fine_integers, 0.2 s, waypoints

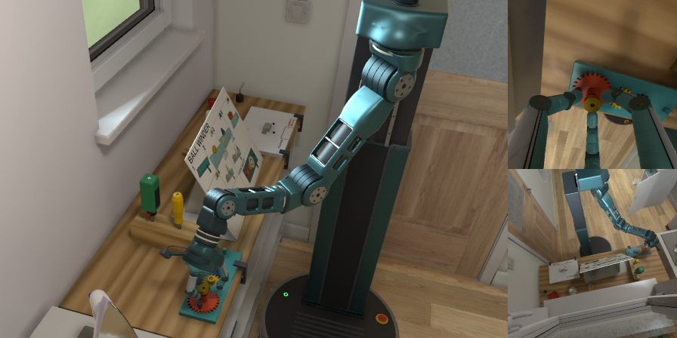R 485 -344 872, 0 -1 -100, -97 24 0, 34, tips 0 -26 152, 21 12 153, -22 13 153. Base. Camera 1326 -44 1927, -78 -18 -60, -26 96 6
48550,-34435,87185,19341,-24627,93,3440,0,-2612,15184,2129,1229,15262,-2233,1289,15280,0,0,0

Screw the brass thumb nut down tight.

47655,-34113,87171,19394,-24681,22,5467,0,-3489,15279,3046,1723,15262,-3125,1827,15282,-6,0,2
